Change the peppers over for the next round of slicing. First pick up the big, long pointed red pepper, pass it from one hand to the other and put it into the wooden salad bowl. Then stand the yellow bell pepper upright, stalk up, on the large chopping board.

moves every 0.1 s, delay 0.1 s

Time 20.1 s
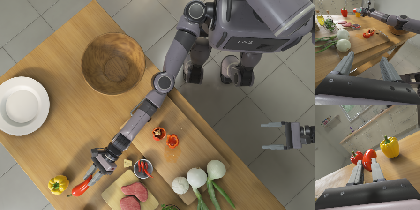C584 R429780200436517425434537565025e505767300 L602765249409541496496500600072e691781297

R500520500e500522500 L500521500e500521500
R500520500e500521500 L501520500e500521500
R500518500e501519500 L500518500e500519500
R500514500e501517499 L500515500e499517499
R500507500e501510499 L500508500e499511498
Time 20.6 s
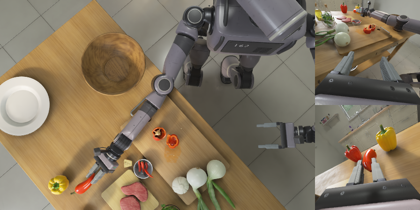C584 R428791200436517425434537565025e505778300 L602776249409541496496500600072e691792297

hold
hold
hold
hold
R495501503498501499500
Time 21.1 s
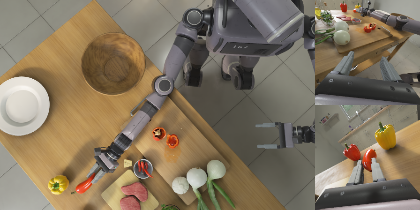C584 R428792200436517425434537565025e505780300 L602777249409541496496500600072e691795297

R489501506496501497500
R486502508495501496500
R486502508494501496500
R488503508495501497500
R489504508496502497500
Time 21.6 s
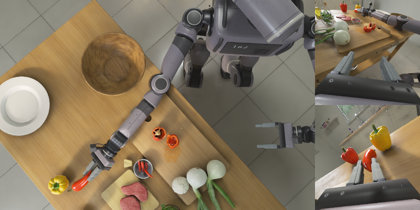C584 R423793203436515425437545563025e501781302 L602778249409541496496500600072e691795297

R490502507497502498500
R491500506
R492500506500501500500
R493500506500502500500
R493500506
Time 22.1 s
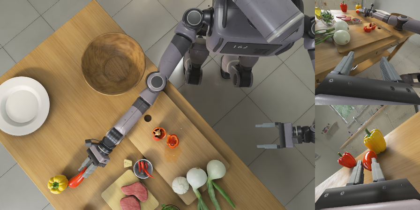C584 R418794206435514426440550563025e498781304 L602778249409541496496500600072e691795297

R493501506500502500500
R493501507501503500500
R493500507501504500500
R494500507501505500500e502504498
R494500507500506500500e499504500
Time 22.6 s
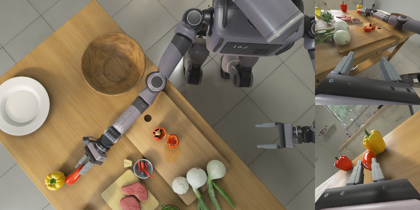C584 R414794209431515429443549565025e498782304 L602778249409541496496500600072e691795297

R493500507500506500500
R494499507500505499500e500501500 Le501500500
R495500506500504499500
R496499505500504500500
R498501503
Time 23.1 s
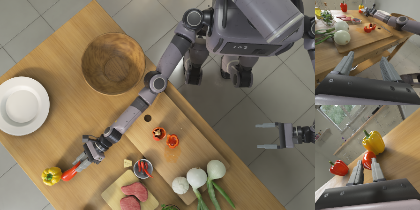C584 R411793213426515435449550570025e498783304 L602777249409541496496500600072e691795297

hold
hold
hold
R498499502502500501500
R496500505504500503500
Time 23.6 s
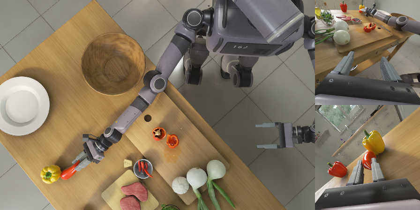C584 R411794213424515436450549571025e498783305 L602778249409541496496500600072e691795297

R495500507506502505500
R496500508508503506500
R496500507509504506500
R495500508509505507500
R495500509510505507500
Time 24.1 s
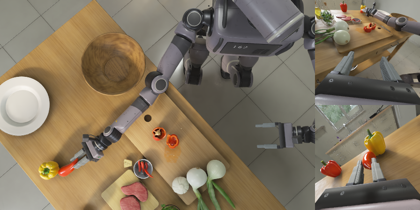C584 R409794216421516440448536578025e499784304 L602778249409541496496500600072e691795297

R497500509510504507500
R498500509510505506500
R498500509509506505500
R497499510505507503500
R497499510501507501500
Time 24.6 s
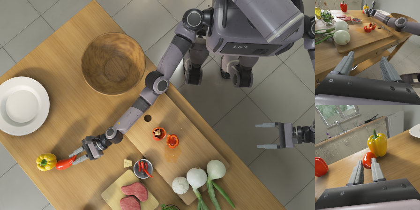C584 R407794221414516451453515587024e499785304 L602778249409541496496500600072e691795297

R498500510500507501500
R498500511500508501500
R499499510500507501500
R499499509500507500500
R500500507500505500500
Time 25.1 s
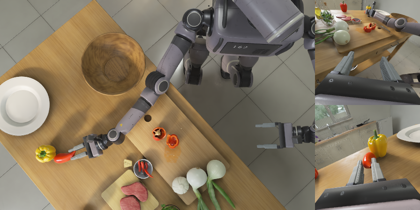C584 R406794226408515463465514592024e500786304 L602778249409541496496500600072e691795297

R500499505500503500500
R500500502
hold
hold
R500500502500502500492
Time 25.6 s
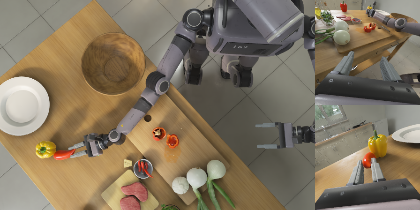C584 R405794228407515467469514594024e500786303 L602778249409541496496500600072e691795297

R500500504500503500500
R499499507500505500500
R500499510501506500500
R500499512500507500500
R501499512500508501500
